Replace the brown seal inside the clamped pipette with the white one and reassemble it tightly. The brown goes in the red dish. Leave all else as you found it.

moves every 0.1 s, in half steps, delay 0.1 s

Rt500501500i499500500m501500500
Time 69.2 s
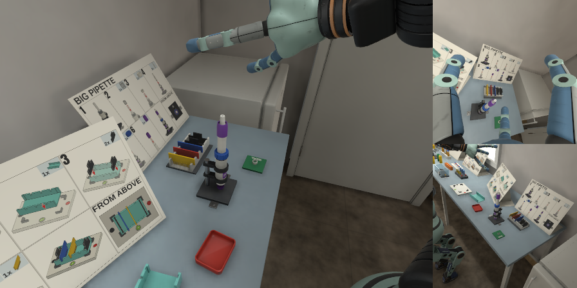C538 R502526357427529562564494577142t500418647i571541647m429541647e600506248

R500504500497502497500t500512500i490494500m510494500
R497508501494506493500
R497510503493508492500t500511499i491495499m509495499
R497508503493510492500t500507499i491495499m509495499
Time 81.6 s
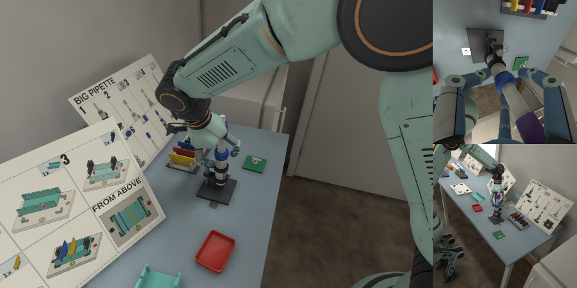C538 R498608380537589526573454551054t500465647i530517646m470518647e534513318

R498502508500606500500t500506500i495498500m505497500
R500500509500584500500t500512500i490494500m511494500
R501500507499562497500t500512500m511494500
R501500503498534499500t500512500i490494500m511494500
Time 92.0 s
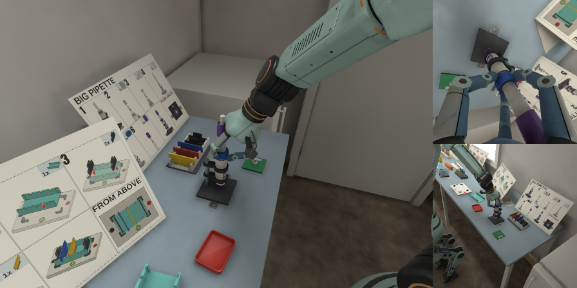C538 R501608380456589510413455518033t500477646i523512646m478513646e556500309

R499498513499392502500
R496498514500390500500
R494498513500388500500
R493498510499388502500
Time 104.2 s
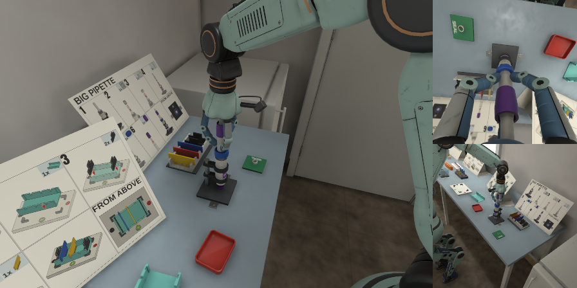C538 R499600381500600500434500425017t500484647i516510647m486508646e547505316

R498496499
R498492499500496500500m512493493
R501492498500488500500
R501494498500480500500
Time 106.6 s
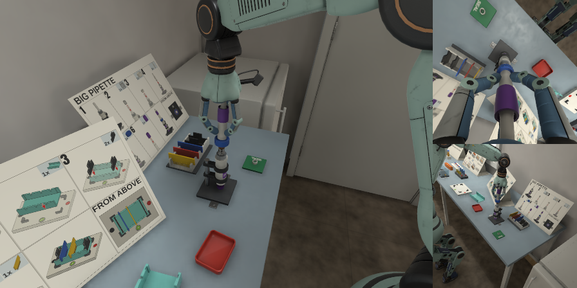C538 R499585381503600500482500402017t500484647i516509647m487508646e549504314

R485462484t501515493i482487489m514492492
R471488467t501516492i480486487m516490490
R453524450500502500500t501516492
R441554436497504501500t501516492
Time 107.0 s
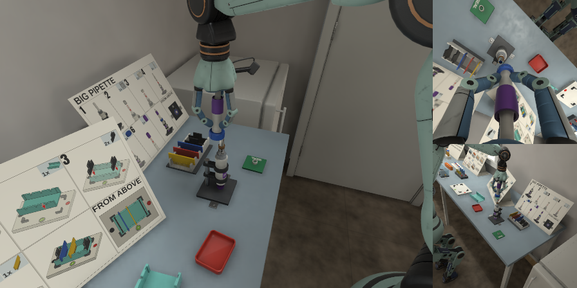C538 R495581376503600500481500402017t500484647i516509646m487508646e549503312

R440578433497504501500t501516492i481487488
R444592439500504500500
R452602447
R460606457500502500500
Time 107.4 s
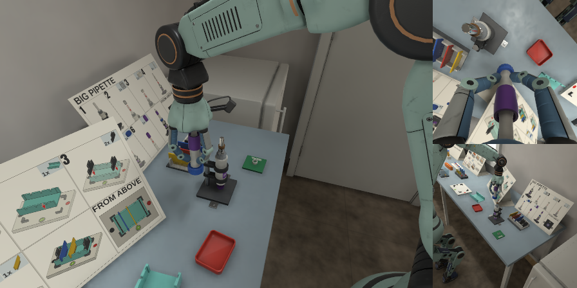C538 R481602361504600499479500402016t500484647i516509646m487508646e542506311

R468614465
R475614473
R487600485501502503500
R494582493
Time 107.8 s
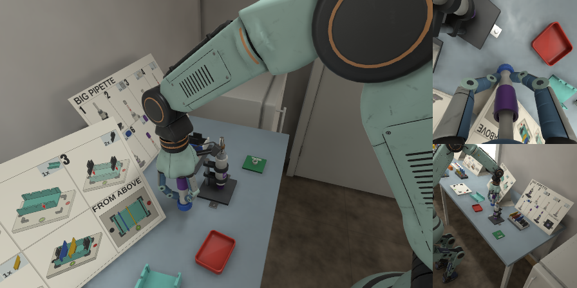C538 R475626354504600499478500403016t500484647i516509646m487508646e532513315

R498554499
R500532500500500500500
R500520500
R500516500
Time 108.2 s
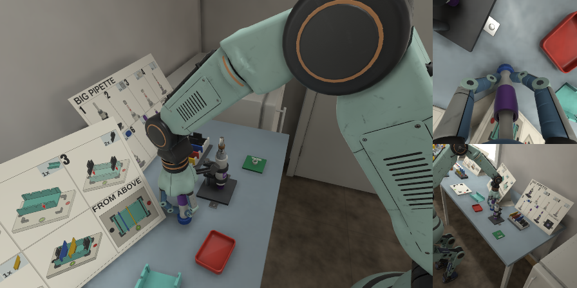C538 R475635354503600499477500403016t500484647i516509646m487508646e528516317

R500508500
R500502500
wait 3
Rt501508496i490493495m508495496
Rt500501500i499500500m501500500
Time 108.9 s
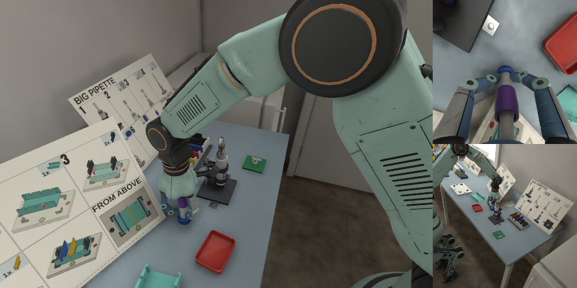C538 R475636354503600499477500403017t500484647i516509646m487508646e528517317

Rt500498500i502501500m498501500
Rt500496500i503502500m497502500
Rt500490499i507504499m492504499
Rt500490499i508504499m491504500
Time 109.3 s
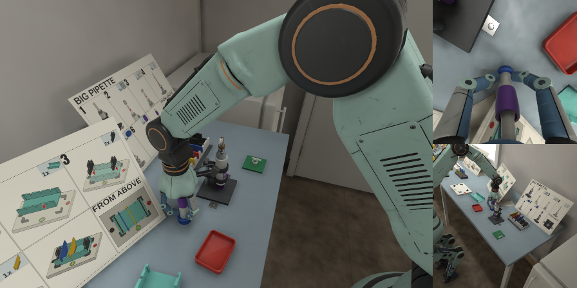C538 R475637354503600499477500403025t500479647i519511647m484510646e528517318

Rt500494500i504502500m494503501
hold
Rt500501500
Rt500501500i499499500
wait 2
R500480500t500495500i504502500m496502500
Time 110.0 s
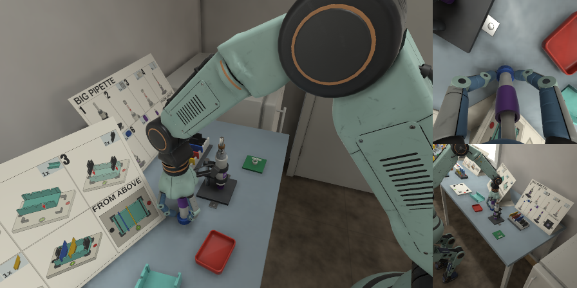C538 R475637354503600499477500403036t500474647i523513646m477513647e528517318

R500456500
R500426500m496502500
R500406500
R503398499
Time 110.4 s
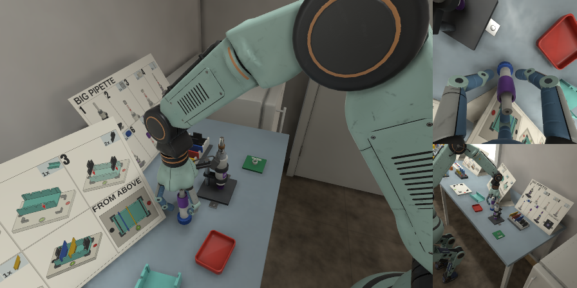C538 R475624354503600500477500403045t500469647i527515646m474515647e534511314

R506400505500502500500
R522404523500508500500
R539410544503514499500
R553420562503520499500
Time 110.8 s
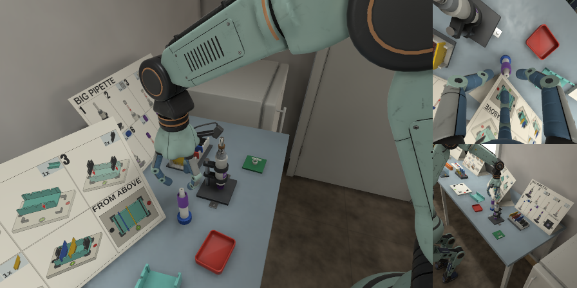C538 R478603358503600500473501404046t500469647i527515646m473515647e543505310

R564434571502524501500
R572454579501526503500
R572474577499526502500t500505500i496498500m505497500
R553498557499522502500
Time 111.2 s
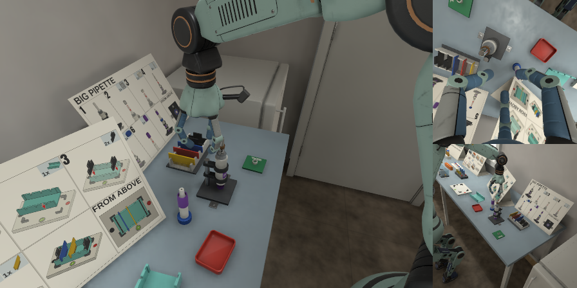C538 R493590374501600500456501410045t500469647i527515646m473515647e549503312

R533520537500514500500t500505500i496498500
R517538516500506500500t500502499i497499499m503498499
R505548504t500507498i491495497m509495496
R500548500t500503499i497498499m504498498
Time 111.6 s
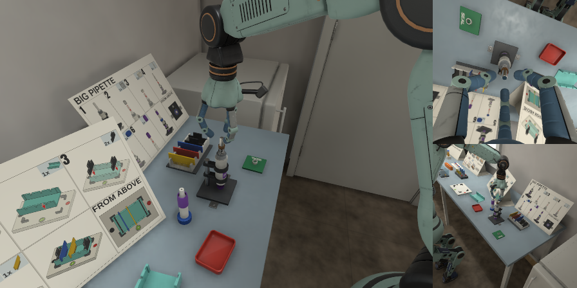C538 R499595381500600500448500415034t500475646i522513646m478512646e548505315

R499540502t500506498i493496497m508496497
R500522500t500499501i501500501m499501501
Rt500504499i494497498m505497498
Rt500499501i501501501m499501501
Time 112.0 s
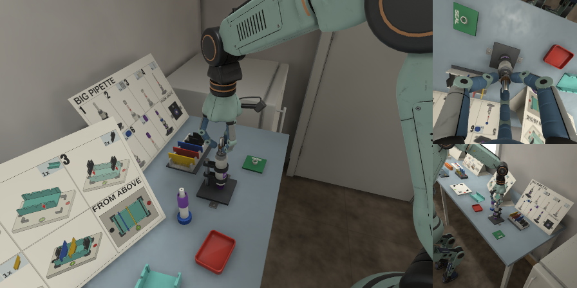C538 R499602381500600500448500415023t500479645i517510644m484509644e547505316

R500500500t500505498i493496497m507496497
Rt500500501i501500501m499500501
Rt500505498i494496498m506497498
Rt500496502i505503503m493504503
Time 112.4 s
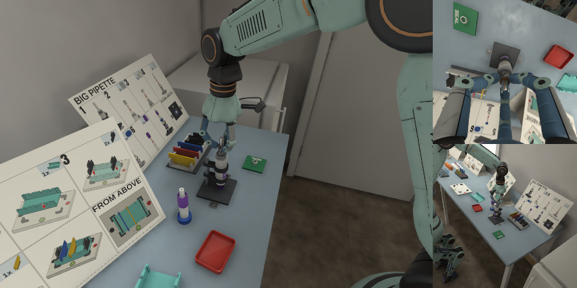C538 R499602381500600500448500415017t500482645i515509644m487508644e547505316

Ri506503503
Ri507504503m492504503
Ri503502501m497502502
hold
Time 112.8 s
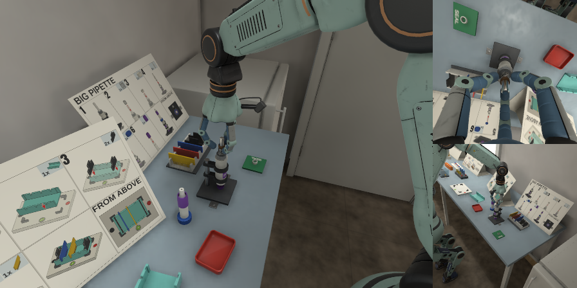C538 R499602381500600500448500415028t500478646i520511647m481511646e547505316

Ri499500500
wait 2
Rt500502500i497498499m504498499
Rt500505498i493496497m508495496
Rt500505500i496497500m505497500
Ri497498501m503498501
Rt500502501i498499501m501499501
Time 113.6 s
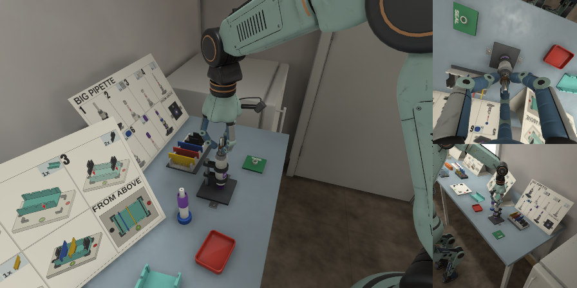C538 R499602381500600500448500415018t500483646i515509646m486508646e547505316

Rt500504500i496498500m504498500
Rt500504500i495497500m505497500
Rt500499500i500499500m502499500
Rt500502498i495497497m504498497
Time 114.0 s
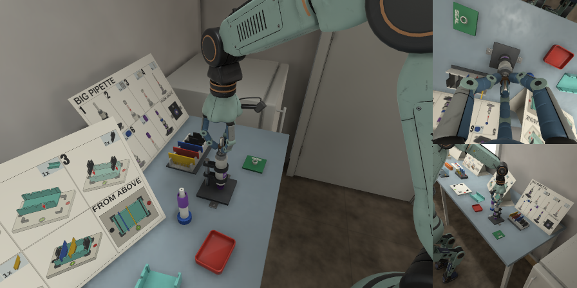C538 R499602381500600500448500415014t500485647i514508648m488507647e547505316

Rt500506497i491495495m508495495
Rm507496495
R500498500i492496496
R500486500
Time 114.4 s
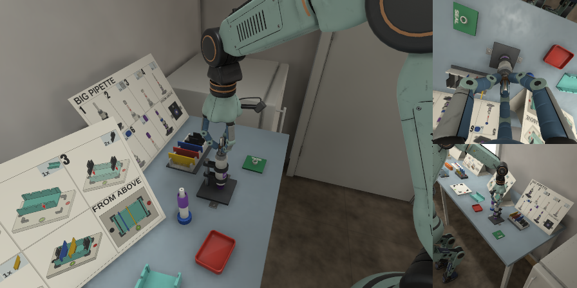C538 R499602381500600500448500415013t500485646i513508647m488507646e547505316

R500474500m506496497
R500464500
R500460500
R500464500
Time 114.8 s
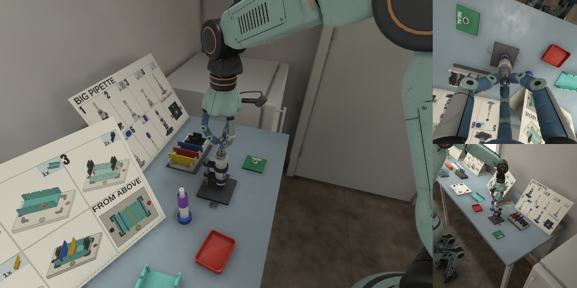C538 R499596381500600500448500415013t500485646i513508647m488507646e549504314

R500472500
R502486501
R502496501
hold
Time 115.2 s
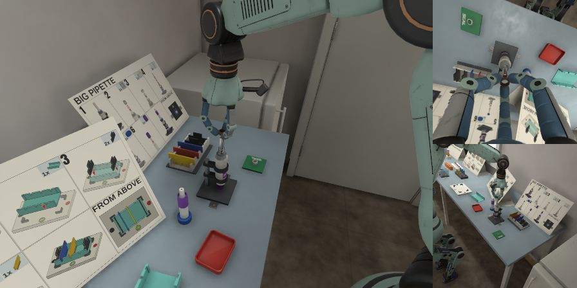C538 R500591381500600500448500415013t500485646i513508646m488506646e549504314

hold
R496486494504498506500
R493474486512494517500
R489480466525486531500
R483496446535478543500
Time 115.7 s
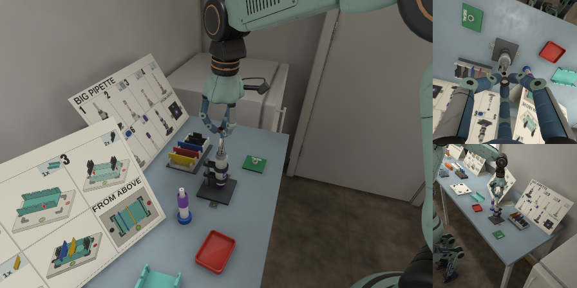C538 R498587379491599506451501413013t500485646i513508646m488506646e556500305

R480520425542470543500i493494496m508497497
R480542414541468534500t500507497i492494495m509496496
R485560412530470516500i490493494m510496495
R490570412518472499500t500508496m510495495
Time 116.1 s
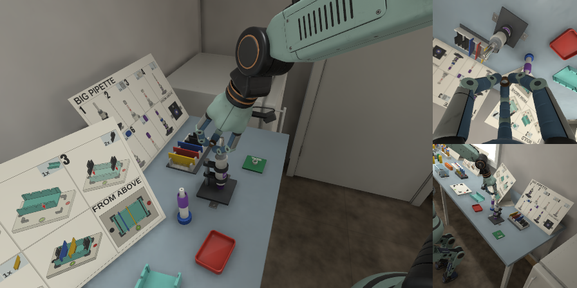C538 R493593363461588529469517406013t500485646i513507646m488507646e570495288

R494576413503474484500
R499578416491476472500
R503582422481478460500
R504586429474480455500
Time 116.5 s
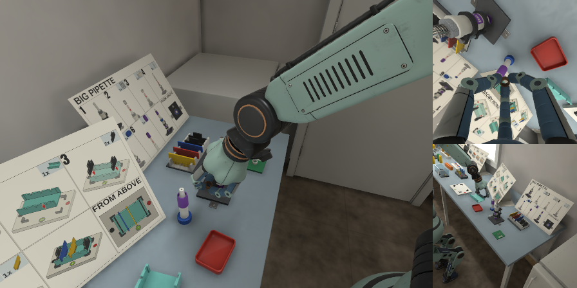C538 R493610344469593522491520402012t500485646i513507646m489507646e565496293

R504582443473484457500
R505578456475488462500
R503560475482492476500t500506497i491495495m508495496
R502542490490496489500t500505498i493496496m506496497
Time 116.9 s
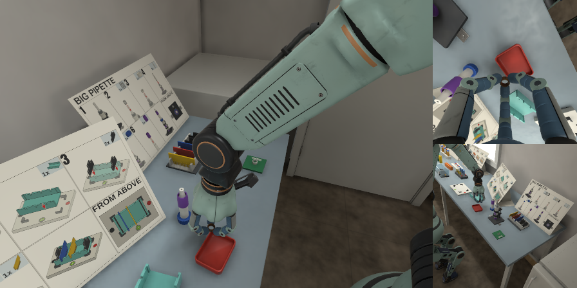C538 R495628332498600502505503400012t500485646i513507646m489507646e547502302

R502522496
hold
hold
hold
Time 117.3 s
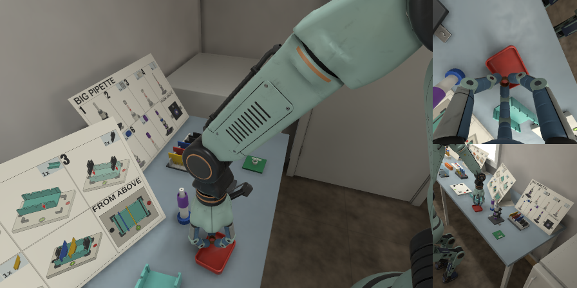C538 R495632331500600500506500400013t500485646i513507646m488507646e545503304

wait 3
R503514499
R504528500
R502536501502498501500
R502536501
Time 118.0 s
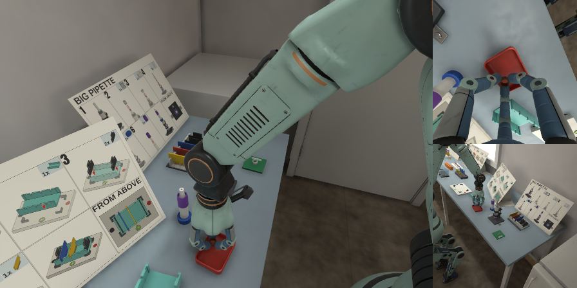C538 R496636331500600500506500400013t500485646i513507646m488507646e542505305

R501530498
R500520500
R500510500
hold
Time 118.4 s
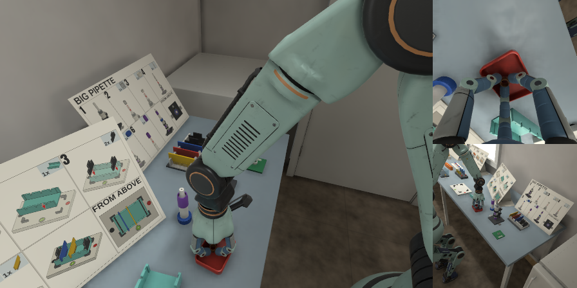C538 R496641331500600500507501400013t500485646i513507646m488507646e539507307

Rt500506497i492495496m507496496
Rt500507497i491495496m508495496
Rt500506497i493496496m507496496
Rt500502499i498499499m502499499
Rt500499500i501501500m499501500
Rt500496500i503502500m497502500
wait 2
Ri502501501m498501501
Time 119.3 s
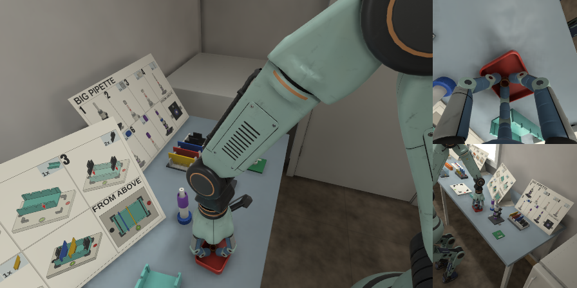C538 R496641331500600501507501400017t500483645i515508645m487508645e539507307

Rt500497501i502501501m498501501
Ri503501501m497501501
Rm497502501
Ri503502501
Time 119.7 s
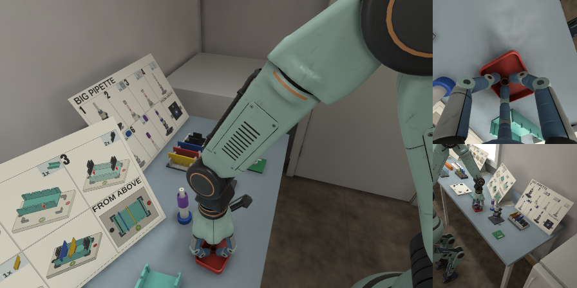C538 R496641331500600501507501400019t500482645i516509645m486508645e539507307

Rt500497501
Rt500497502i503502502m497501502
Rm497501502
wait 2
R500488500m498501501
R500470500
R502454501t500501500i500500499m499501500
